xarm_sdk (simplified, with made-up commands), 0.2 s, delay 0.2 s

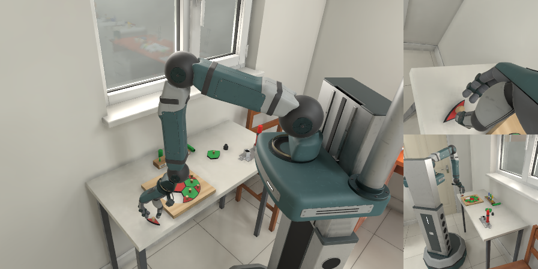R 481 -128 45, -7 2 -100, 94 -32 -7, 27, tips 15 26 125, 24 67 125, 6 68 126. Base. Camera 418 620 859, -13 -84 -52, -99 12 4
arm.set_servo_cartesian([481.5, -127.9, 45.3, -175.8, 0.0, 71.1])
arm.set_gripper_position(238)
arm.move_thumb(15.4, 25.7, 124.5)
arm.move_index(24.1, 67.3, 125.5)
arm.move_middle(6.3, 67.9, 125.6)
base.move(0.0, 0.0, 0.0)

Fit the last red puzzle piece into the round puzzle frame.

arm.set_servo_cartesian([479.3, -129.0, 40.9, -175.9, 1.7, 73.8])
arm.set_gripper_position(148)
arm.move_thumb(15.4, 31.7, 124.5)
arm.move_index(24.1, 62.3, 125.5)
arm.move_middle(6.3, 61.9, 125.6)
base.move(-0.1, 0.0, 0.0)
